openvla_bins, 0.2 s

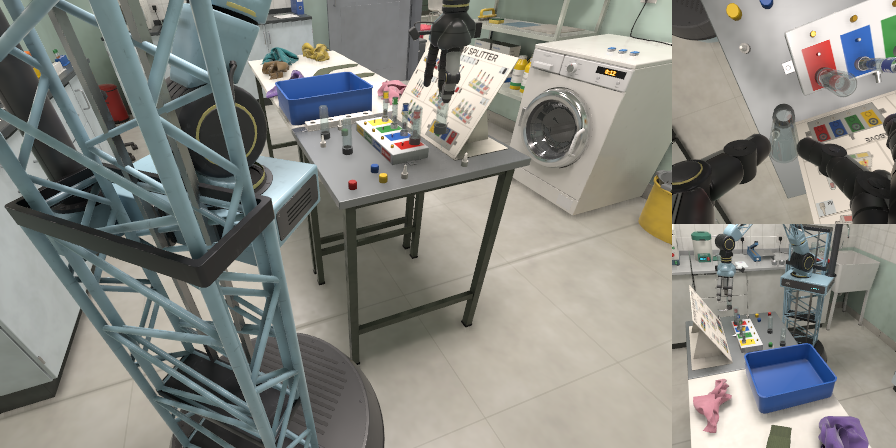R 282 -345 908, 6 80 60, 6 -60 80, 24, tips 0 -25 175, 30 100 174, 0 23 177, -30 101 173. Base. Camera 1290, -5 -80 -60

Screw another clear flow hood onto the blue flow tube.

129 103 131 124 72 86 16 128 128 128 128 128 128 128 128 128 128 124 130 128 128 128
